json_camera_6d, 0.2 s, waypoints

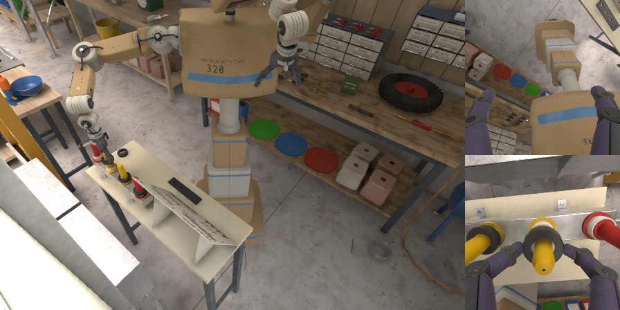R -579 13 1275, -2 67 74, -68 -55 48, 50, tips 0 -33 146, 0 34 146. L 161 -253 975, -3 46 89, -100 3 -5, 126, tips 0 75 146, 0 -74 147. Base. Camera 1962, 2 -68 -73
{"right": {"position": [-0.579, 0.013, 1.275], "rotation": [-0.732, 0.496, -0.468, -0.681, -0.549, 0.484], "gripper": 0.050, "thumb": [0.000, -0.033, 0.146], "index": [0.000, 0.034, 0.146]}, "left": {"position": [0.161, -0.253, 0.975], "rotation": [0.044, 0.890, -0.454, -0.999, 0.026, -0.046], "gripper": 0.126, "thumb": [0.000, 0.075, 0.146], "index": [0.000, -0.074, 0.147]}, "base": [0.000, 0.000, 0.000]}

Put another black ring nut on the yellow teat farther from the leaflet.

{"right": {"position": [-0.580, 0.028, 1.291], "rotation": [-0.732, 0.488, -0.476, -0.681, -0.548, 0.485], "gripper": 0.035, "thumb": [0.000, -0.020, 0.143], "index": [0.000, 0.016, 0.142]}, "left": {"position": [0.161, -0.253, 0.975], "rotation": [0.044, 0.890, -0.454, -0.999, 0.026, -0.047], "gripper": 0.126, "thumb": [0.000, 0.075, 0.146], "index": [0.000, -0.074, 0.147]}, "base": [0.000, 0.000, 0.000]}
